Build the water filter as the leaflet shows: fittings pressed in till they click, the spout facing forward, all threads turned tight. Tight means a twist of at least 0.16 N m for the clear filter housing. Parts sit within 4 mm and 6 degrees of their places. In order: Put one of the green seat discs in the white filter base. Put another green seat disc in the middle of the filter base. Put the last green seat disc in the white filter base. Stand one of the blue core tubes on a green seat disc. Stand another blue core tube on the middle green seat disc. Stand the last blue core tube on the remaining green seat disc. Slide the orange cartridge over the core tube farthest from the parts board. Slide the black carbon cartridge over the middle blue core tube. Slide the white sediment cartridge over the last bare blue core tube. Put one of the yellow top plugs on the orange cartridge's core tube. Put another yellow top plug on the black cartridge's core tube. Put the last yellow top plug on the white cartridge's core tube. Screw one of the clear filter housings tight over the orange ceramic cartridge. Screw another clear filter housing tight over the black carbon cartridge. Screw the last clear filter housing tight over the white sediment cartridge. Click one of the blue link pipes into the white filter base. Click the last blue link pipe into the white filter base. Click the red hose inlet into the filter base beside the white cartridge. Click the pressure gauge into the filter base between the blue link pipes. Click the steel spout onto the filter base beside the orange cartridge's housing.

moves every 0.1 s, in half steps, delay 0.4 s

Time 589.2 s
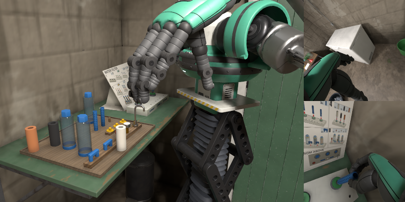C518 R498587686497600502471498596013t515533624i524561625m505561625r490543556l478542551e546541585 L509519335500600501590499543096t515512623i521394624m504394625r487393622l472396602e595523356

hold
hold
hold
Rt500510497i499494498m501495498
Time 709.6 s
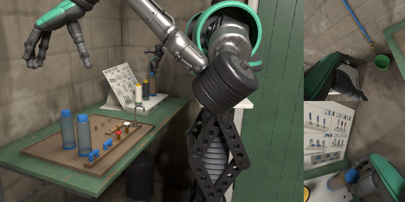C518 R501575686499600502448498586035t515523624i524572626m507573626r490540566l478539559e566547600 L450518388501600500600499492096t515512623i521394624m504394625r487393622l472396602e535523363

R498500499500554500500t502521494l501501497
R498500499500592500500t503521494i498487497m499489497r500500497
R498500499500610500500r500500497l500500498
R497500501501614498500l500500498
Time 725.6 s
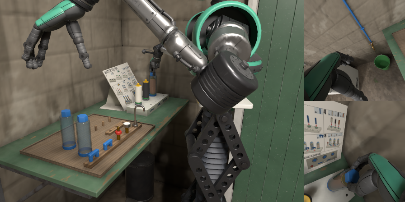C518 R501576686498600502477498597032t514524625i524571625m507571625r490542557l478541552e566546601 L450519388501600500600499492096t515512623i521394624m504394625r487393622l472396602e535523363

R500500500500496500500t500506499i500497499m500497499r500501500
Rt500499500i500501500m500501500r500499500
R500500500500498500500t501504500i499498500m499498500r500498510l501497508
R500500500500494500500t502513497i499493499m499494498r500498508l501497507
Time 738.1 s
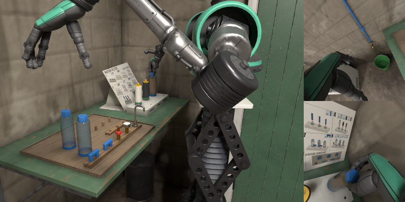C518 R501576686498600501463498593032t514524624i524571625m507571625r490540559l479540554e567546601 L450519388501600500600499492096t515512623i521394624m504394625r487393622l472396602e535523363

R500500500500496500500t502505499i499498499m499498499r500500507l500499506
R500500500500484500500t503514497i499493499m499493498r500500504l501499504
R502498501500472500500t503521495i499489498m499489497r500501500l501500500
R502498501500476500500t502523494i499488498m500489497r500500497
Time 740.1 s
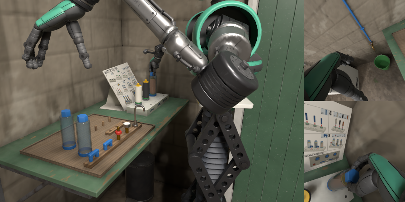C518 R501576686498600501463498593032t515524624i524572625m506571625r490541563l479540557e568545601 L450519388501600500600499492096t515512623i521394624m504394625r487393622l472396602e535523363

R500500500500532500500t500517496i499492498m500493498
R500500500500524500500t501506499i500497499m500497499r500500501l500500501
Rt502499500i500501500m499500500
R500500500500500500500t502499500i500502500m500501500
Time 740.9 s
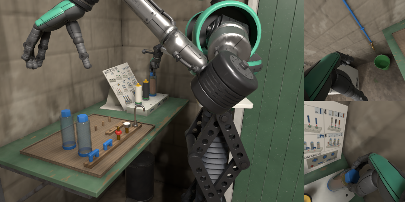C518 R501576686498600502476498597035t513523625i524572625m506573625r490541560l478540555e566546601 L450519388501600500600499492096t515512623i521394624m504394625r487393622l472396602e535523363

Rt501523494r500500497
Rr500500497l501501498
Rl500501498
R499500502500502500500r500501497l500500498
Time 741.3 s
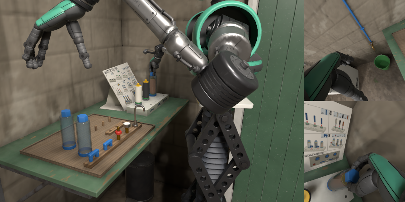C518 R501576686498600501463498593032t515524624i524572625m507572625r490541562l479539557e568546601 L450519388501600500600499492096t515512623i521394624m504394625r487393622l472396602e535523363

R499500502500520500500r500501497l500500498
R500500500500536500500t500517495i499492498m499493497r500500498
R500500500500528500500t501506499i500498499m500497499r500500501l500501500
Rt501500500i500501500m500501500l500500501
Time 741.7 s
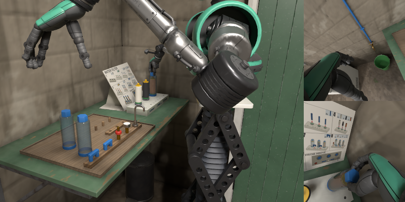C518 R501576686498600501462498592032t515525624i524572625m507572625r490541559l479540554e568546601 L450519388501600500600499492096t515512623i521394624m504394625r487393622l472396602e535523363

R500500500500500500500t502499500i500502500r500500502
R500500500500496500500t502505499i499499500m499498500r500499508l501498506
R500500500500488500500t502514497i499494499m499494498r500499505l501499504
R500500500500480500500t503522495i499490498m499490497r500500501l500500501
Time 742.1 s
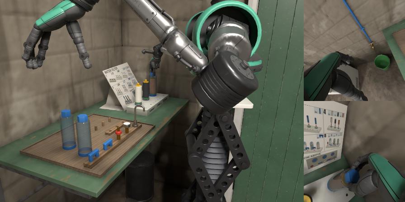C518 R501576686498600502478498598033t513524624i524572625m507572625r490541558l478541553e566546601 L449519388501600500600499492096t515512623i521394624m504394625r487393622l472396602e535523363

R500498500500484500500t502524494i499489498m500489497l500500497
Rr500500497l501500498
Rt501522494r500500497l501501498
R499500502l501501498
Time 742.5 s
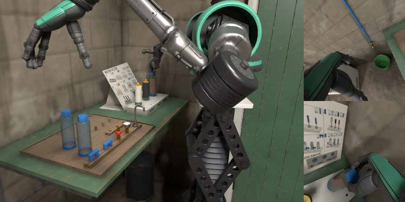C518 R501576686498600502473498596033t514524624i524572625m506572625r490540564l479539558e567546601 L450519388501600500600499492096t515512623i521394624m504394625r487393622l472396602e535523363

R499500502500510500500t501522493r500500497
R500500500500520500500t500517495i499492498m499492497
Rt501506499i500498499m500497499r500500501
R500500500500502500500t501500500i500501500m500501500l500500501
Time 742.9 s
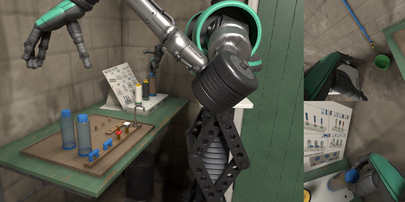C518 R501576686498600501468498595032t514525625i524572625m507572625r490541560l479540554e567546601 L450519388501600500600499492096t515512623i521394624m504394625r487393622l472396602e535523363

Rt502499500i500502500
R502500501500496500500t502505499i500499500m499498499r499500506l500499506
R500500500500484500500t502514497i499494499m499494498r499500504l500499504
R500500500500472500500t502522494i499490498m499490497r500501500l500500501
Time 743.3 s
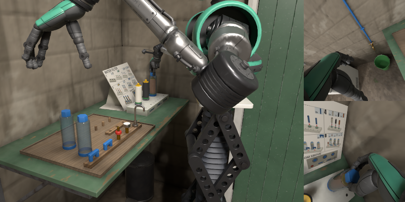C518 R501576686498600502476498597033t513524624i524572625m507572625r491541559l479540553e566546601 L450519388501600500600499492096t515512623i521394624m504394625r487393622l472396602e535523363

R500500500500476500500t502524493i499489498m500489497r500500497l500500497
Rr500500497
Rt501522494r500500497l501501498
R499498502500504500500l501501498
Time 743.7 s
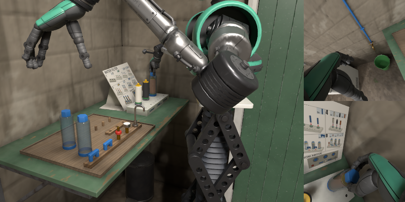C518 R501576686498600502468498595033t515524624i524572625m506572625r490541564l479539558e567546601 L450519388501600500600499492096t515512623i521394624m504394625r487393622l472396602e535523363

R499498502500518500500r500501497l501501498
R500500500500532500500t500517496i499493499m500493498
R500500500500524500500t501506499i500498500m500497500r500500501l500500501e495498504
Rt501500500i500501500m500501500
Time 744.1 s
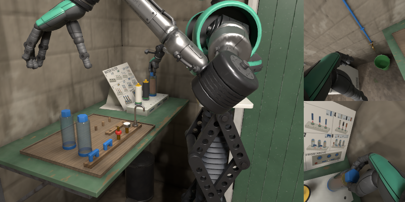C518 R501576686498600502461498592032t515525624i524572625m506571625r490541560l479540554e568546601 L450519388501600500600499492096t515512623i521394624m504394625r487393622l472396602e535523363

Rt502499500i500502500
R502500501500496500500t502505499i499498499m499498499r500499506l500499506
R500500500500482500500t502514498i499493499m499493499r500499504l500499504
R500500500500470500500t502522495i499489498m499490497r499500500l500500501
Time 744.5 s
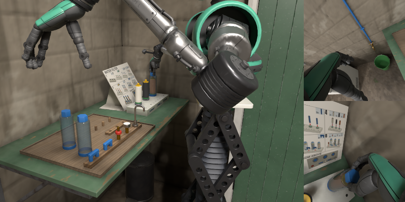C518 R501576686498600502476498597033t513524624i524571626m507572625r490541559l479540553e567546601 L449519388501600500600499492096t515512623i521394624m504394625r487393622l472396602e535523363

R500498500500476500500t502524494i499488498m500489497r500500497l501500497
Rt501523493
Rr500500497l501501498
R500500500500504500500l500501498
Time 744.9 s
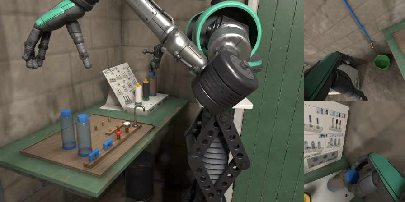C518 R501576686498600502468498595033t515524625i523572625m506572625r490540564l479539558e568546601 L450519388501600500600499492096t515512623i521394624m504394625r487393622l472396602e535523363

R500500500500520500500r500500497l500500498
R500500500500532500500t500517496i499491498m500492498r500500498l500500499
R499500502500524500500t501506499i500497499m500497499r500500501
R500500500500508500500t501499500i500501500m499500500l500500501
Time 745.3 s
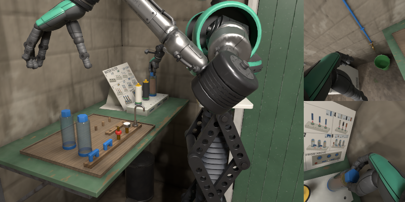C518 R501576686498600501461498592032t515525625i524571625m506571625r490540560l479540555e568546601 L450519388501600500600499492096t515512623i521394624m504394625r487393622l472396602e535523363

Rt502499500i500502500m500501500
R500500500500496500500t502506499i499498500m500498499r500500507l500499506
R500500500500482500500t502514497i499493499m500493498r500500504l501499504
R500498500500470500500t502522494i499489498m499489497r500501500l501500500
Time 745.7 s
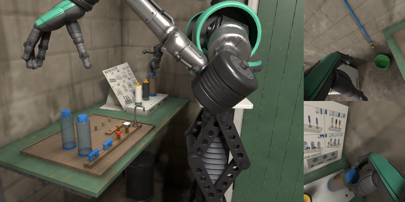C518 R501576686498600502476498597033t513524625i524571625m507572625r490540559l479540553e567546601 L450519388501600500600499492096t515512623i521394624m504394625r487393622l472396602e535523363

R500500500500476500500t502524493i499489497m499489497r500500497
Rr500500497
Rr500500497l500500498
R500498500500502500500l500500498
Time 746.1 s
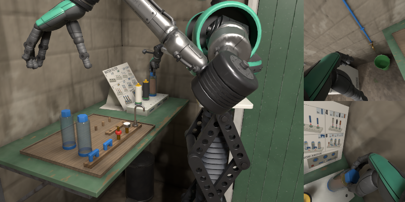C518 R501576686498600502468498595033t514524624i524572625m507572625r490540564l479539558e568546601 L450519388501600500600499492096t515512623i521394624m504394625r487393622l472396602e535523363

R500498500500518500500t501523494r500500497l500501498
R500498500500534500500t500518496i499492499m500492498
Rt501506499i500497500m500497499r500500501l500500501
Rt501500500i500501500m500500499
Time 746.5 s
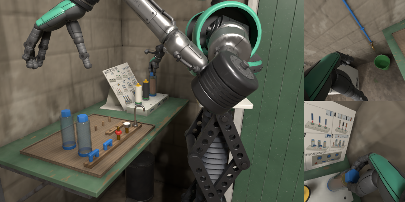C518 R501576686498600502461498592032t514524624i524571625m506571625r490540560l479540555e568546601 L450519388501600500600499492096t515512623i521394624m504394625r487393622l472396602e535523363

Rt501499500i500502500m500501500
R500500500500496500500t502505499i500497499m500498499r499500506l500499505
R500500500500482500500t502514497i499493499m500494499r499500504l501499503
R500500500500470500500t503522494i499489498m500490497r500501500l501500500
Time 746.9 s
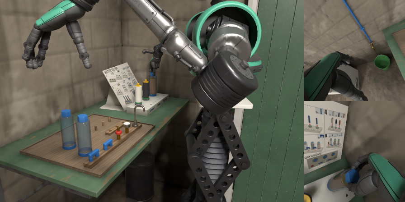C518 R501576686498600502476498597033t513524625i524571626m506572625r491540559l479540554e567546601 L449519388501600500600499492096t515512623i521394624m504394625r487393622l472396602e535523363

R500500500500478500500t502525493i499488498m500489497r500500497
R502498501500490500500t502524493r500500497
Rr500500497l500500498
R500500500500502500500m499490497l500501498
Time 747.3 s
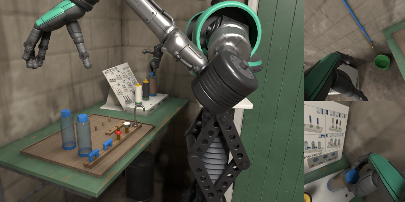C518 R501576686498600502468498595033t514524624i524572625m506572625r490540564l479539558e568546601 L450519388501600500600499492096t515512623i521394624m504394625r487393622l472396602e535523363

R500500500500520500500t501523493r500501497l500501498
R500498500500534500500t501518496i499491498m499493498
Rt501506499i499497499m500497499r500500501l500499500
Rt501499500i500501500m501500500l500499501
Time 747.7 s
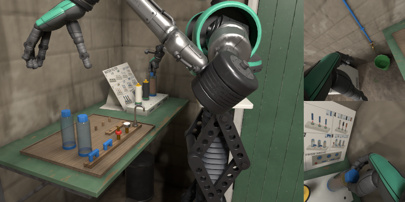C518 R501576686498600502461498592032t515524624i524571626m507571625r490540560l479540555e568546601 L450519388501600500600499492096t515512623i521394624m504394625r487393622l472396602e535523363

R500500500t501499500i500502500m501501500
R500500500500496500500t502505499i499498500m500499500r500500507l501499506
R500500500500482500500t502515497i499493499m499494499r500500504l501500504
R500500500500472500500t503522494i499489497m499490497r500501500l500501500
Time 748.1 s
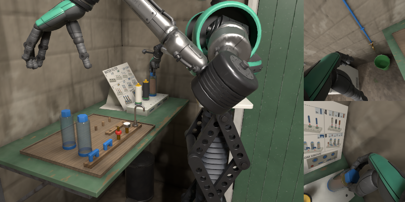C518 R501576686498600502476498597033t513523625i524571625m506572625r490541559l478540553e567546601 L449519388501600500600499492096t515512623i521394624m504394625r487393622l472396602e535523363

R500500500500478500500t502524493i499488497m499489496r500500497l501500497
R500498500500490500500r500500497l501500498
R500498500m500491497r500500497l501501498
Rl500500498
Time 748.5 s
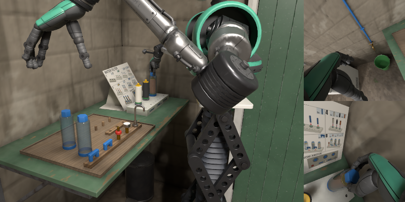C518 R501576686498600502468498595033t515524624i524572626m506572625r490540564l479539558e568546601 L450519388501600500600499492096t515512623i521394624m504394625r487393622l472396602e535523363

R500498500500504500500t501523493r500500497l500500498
R500500500500524500500r500501497l500500498
R500500500500544500500t500517496i499492498m499493498r500501498e486496504
R500498500500534500500t501506499i500497499m500497499r500500501l500500501
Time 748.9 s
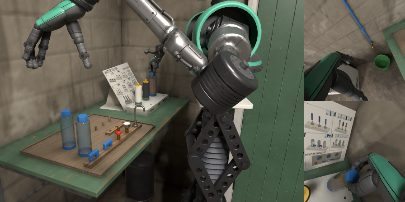C518 R501576686498600502461498592032t515524624i524571625m506571625r490541560l479540555e568546601 L450519388501600500600499492096t515512623i521394624m504394625r487393622l472396602e535523363

R499498502500512500500t502499500i500501500m500499500
Rt502499500i500502500m500501500
R500500500500496500500t502505499i499499500m499499500r499499507l500499506
R501500498500484500500t502515497i499495499m499495499r499500505l500500504
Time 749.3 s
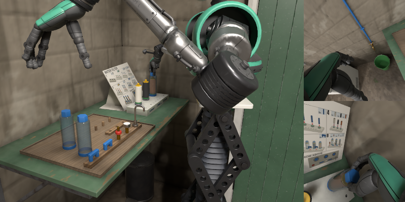C518 R501576686498600502476498597032t513525624i524571625m507572625r491542557l479540552e567546601 L450519388501600500600499492096t515512623i521394624m504394625r487393622l472396602e535523363

R501500498500472500500t503522494i499490498m499491497r500501501l500501501
R500498500500478500500t502523494i499489498m500489497r500500497l501501497
Rr500500497
Rr500500497l501501498
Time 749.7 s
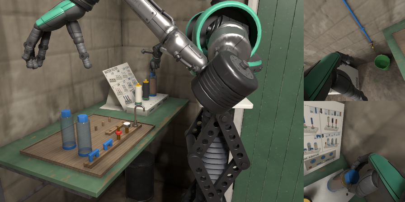C518 R501576686498600502481498598036t514522624i524572625m507573625r490540560l479539555e566545601 L450519388501600500600499492096t515512623i521394624m504394625r487393622l472396602e535523363

Rl500500498
R500500500500510500500r500501497l500500498
R500500500500520500500t501517496i499492498m500493498l500500499
R500500500500514500500t500506499i500497499m500497499r500500501
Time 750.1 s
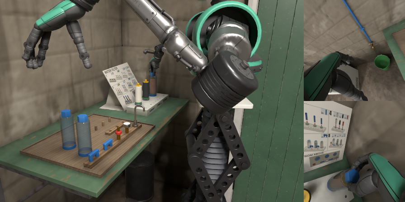C518 R501576686498600501468498595032t515525624i524571625m506571625r490541561l479540555e568545601 L450518388501600500600499492096t515512623i521394624m504394625r487393622l472396602e535523363

R500500500500502500500t501500500i500501500m500501500l500500501
Rt501499500i500502500
R500500500500496500500t501504499i500499500m499498499r500499507l500499506
R500500500500484500500t501513497i499494499m499494498r500499505l501499504
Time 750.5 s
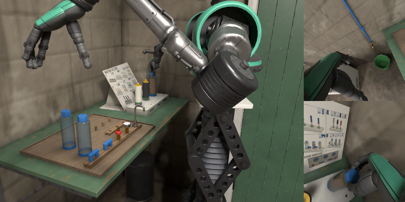C518 R501576686498600502476498597032t514524624i524571625m507572625r490542558l479540553e567546601 L450519388501600500600499492096t515512623i521394624m504394625r487393622l472396602e535523363

R500500500500472500500t502521495i499490498m499490497r500500501l501500501
R500500500500476500500t502523494i499489498m500489497r500500497l501501498
hold
Rt501522494r500500497l500500498
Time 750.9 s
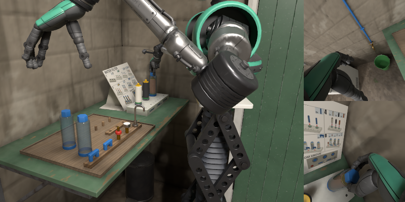C518 R501576686498600502473498596035t514523624i524573625m506573625r490540563l478540557e568546601 L450519388501600500600499492096t515512623i521394624m504394625r487393622l472396602e535523363

R500498500500502500500r500500497l500500498
R500500500500518500500l500500498
R499500502500534500500t501517496i499492498m500493498
Rt501506499i500498499m500497499r500500501l500500501
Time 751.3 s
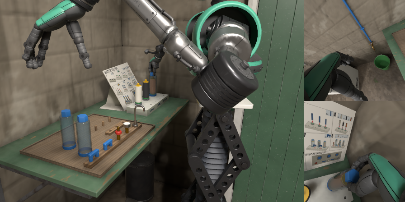C518 R501576686498600501461498592032t515525624i524572625m506571625r490540562l479540556e569545601 L450519388501600500600499492096t515512623i521394624m504394625r487393622l472396602e535523363

Rt501500500i500501500m499500500
Rt501499500i500502500m500501500
R500500500500496500500t502505499i499499500m500499500r499500506l500499505
R500500500500482500500t502514497i499495499m500495498r499500504l500499503
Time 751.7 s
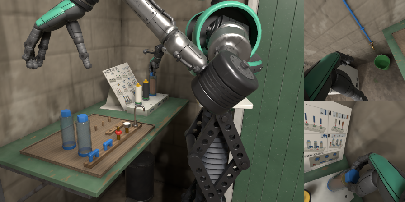C518 R501576686498600502475498597032t514524624i524571625m507572625r491540559l479540553e567546601 L450519388501600500600499492096t515512623i521394624m504394625r487393622l472396602e535523363

R500500500500470500500t502522494i499491498m500491497r500501500l501500500
R500498500500478500500t502523494i499489498m499490497r500500497
R500498500500490500500r500500497
Rt501522494r500500497l500500498
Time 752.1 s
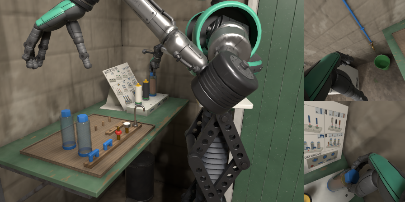C518 R501576686498600502471498596034t515523624i524572625m506572625r490540564l478539558e567546601 L450519388501600500600499492096t515512623i521394624m504394625r487393622l472396602e535523363

R500498500500502500500l500500498
R500500500500520500500r500501497l500500498
R499500502500534500500t500517496i499492498m500493498r500500498
Rt501506499i500498499m500497499r500500501l500500501
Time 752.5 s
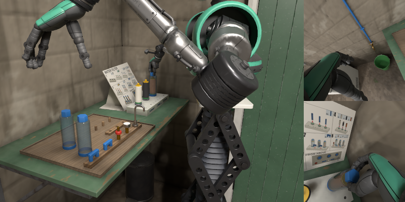C518 R501576686499600501461498592032t515525624i524572625m506571625r490540561l479540555e568545601 L450519388501600500600499492096t515512623i521394624m504394625r487393622l472396602e535523363

Rt501500500i500501500m500501500
Rt502499500i500502500
R502500501500496500500t502505499i500500501m500499500r500500506l500499505
R500500500500482500500t502514498i499495500m500495499r500500504l501499503
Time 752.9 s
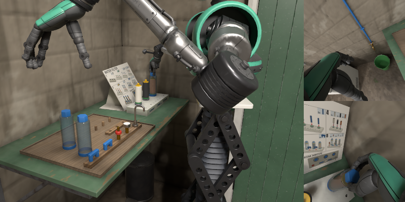C518 R501576686498600502476498597033t513524624i524571625m506572625r490540559l479540554e567546601 L450519388501600500600499492096t515512623i521394624m504394625r487393622l472396602e535523363

R500500500500472500500t502522495i499491499m500491498r500501500l501500500
R500500500500478500500t502523493i499490497m500490497r500500497
R500500500500490500500t502523493i499489497m500489497r500500497
Rr500500497l500500498
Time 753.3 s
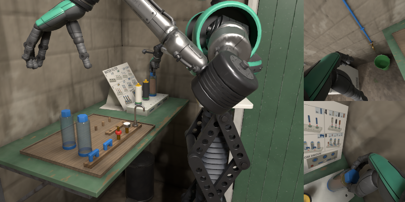C518 R501576686498600501471498596034t515523624i524572626m506572625r490540564l478539558e567546601 L450519388501600500600499492096t515512623i521394624m504394625r487393622l472396602e535523363

R499498502500502500500t501522494l500501498
R499498502500518500500r500500497l500501498
R499498502502532501500t501517496i499492499m500492498l500500499
R500500500502524501500t501506499i500498500m500497500r500500501l500499500
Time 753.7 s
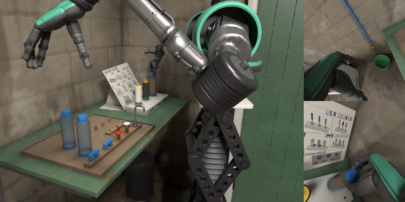C518 R501576686499600501461498592032t515525624i523572625m506571625r490540561l479540556e568546601 L450519388501600500600499492096t515512623i521394624m504394625r487393622l472396602e535523363

R500500500500508500500t501500500i500501500m500501500l500499501
Rt501499500i500502500m500501500
R500500500500496500500t501505499i500498499m500497499r500500506l500500506
R500500500500484500500t501514497i500493499m500493498r500500504l501500504
